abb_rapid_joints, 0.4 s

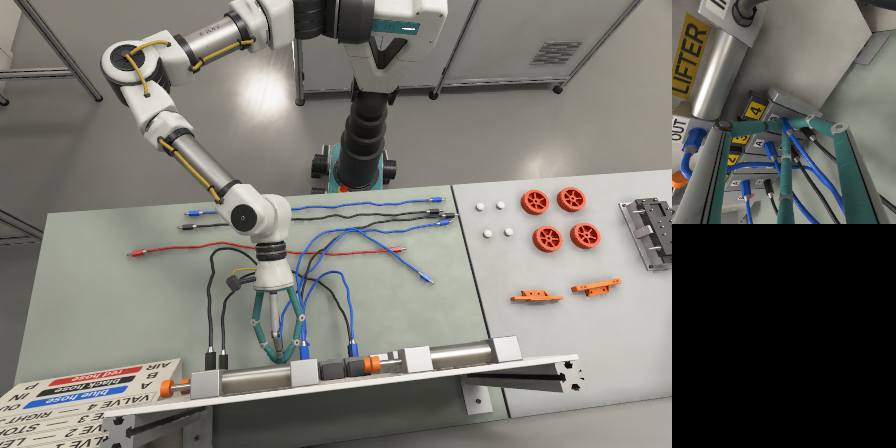R joints 100 54 -101 104 -148 42 71, 777 -190 120, 89 15 -43, -43 -7 -90, 7, tips 0 -7 195, 9 9 198, -7 9 199. Torso joints 291. Base. Camera 797 -125 904, -38 3 -93, -6 100 6
MoveAbsJ [100.4,53.8,-100.9,103.9,-147.6,42.5,70.9], vmax, fine, tool0;
g_MoveTo 7.4;
Set_thumb [0.0,-6.7,194.5];
Set_index [9.1,8.5,198.4];
Set_middle [-6.6,9.0,199.3];
Set_torso [290.8];
Set_base [0.0,0.0,0.0];

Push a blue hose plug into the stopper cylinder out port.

MoveAbsJ [99.3,54.9,-100.0,105.7,-149.7,43.0,72.0], vmax, fine, tool0;
g_MoveTo 61.6;
Set_thumb [0.0,24.1,180.0];
Set_index [-36.7,-20.5,168.1];
Set_middle [39.5,-22.5,166.8];
Set_base [0.4,0.2,0.0];
